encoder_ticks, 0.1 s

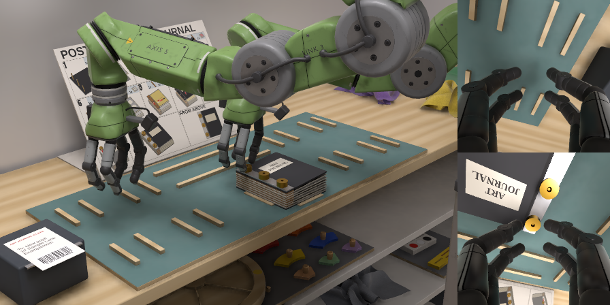R joints -34 2 26 76 137 121 59, 458 53 74, 11 5 -99, -39 92 0, 27, tips 19 -22 146, 18 22 147, -18 21 147, -18 -21 146. L joints 18 -16 71 44 42 -121 -48, 481 330 110, 0 0 -100, -32 95 0, 32, tips 18 24 147, 18 -24 146, -18 -24 147, -18 24 146. Torso joints 776. Base. Camera -495 939 626, 69 -62 -38, -67 -74 -2
1659,2074,2346,2911,3611,3422,2724,27,19,-22,146,18,22,147,-18,21,147,-18,-21,146,2256,1867,2854,2543,2525,666,1505,32,18,24,147,18,-24,146,-18,-24,147,-18,24,146,776,0,0,2048

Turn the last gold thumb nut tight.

1657,2072,2339,2914,3619,3403,2729,28,19,-23,146,18,22,147,-18,21,146,-18,-21,146,2256,1869,2852,2542,2524,667,1505,32,18,23,147,18,-25,147,-18,-23,147,-18,23,146,776,0,0,2048
